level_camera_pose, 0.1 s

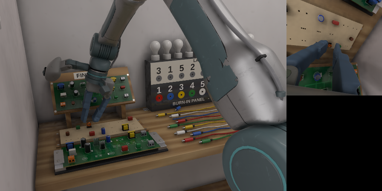R -205 348 821, -32 95 -2, -90 -31 -31, 20. Base. Camera 398, -1 32 95, 100 3 0
R449587455468595498410469469020 B500500500

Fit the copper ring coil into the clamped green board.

R448587456467594499411468469020
